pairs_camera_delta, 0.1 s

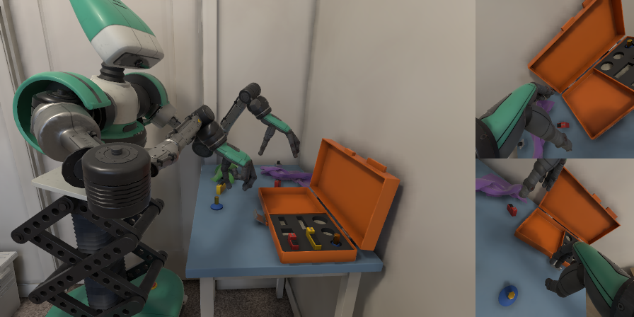R -2 78 773, -2 95 31, 100 2 1, 30, tips 15 24 124, 24 69 125, 6 69 125, -10 40 66, -21 39 59. L 138 -19 896, -3 95 31, -100 -5 6, 96, tips 15 12 123, 21 -106 124, 4 -106 125, -13 -107 122, -28 -104 102. Base. Camera 1175, 3 -95 -31

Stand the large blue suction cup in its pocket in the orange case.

R: position x=-34 y=-5 z=+23 rotation rx=-0.1 ry=-0.2 rz=+0.3 thumb thumb_x=+0 thumb_y=+0 thumb_z=+0 index index_x=+0 index_y=+0 index_z=+0 middle middle_x=+0 middle_y=+0 middle_z=+0 ring ring_x=+0 ring_y=+0 ring_z=-1 little little_x=+0 little_y=+0 little_z=-1 | L: position x=+0 y=+0 z=+0
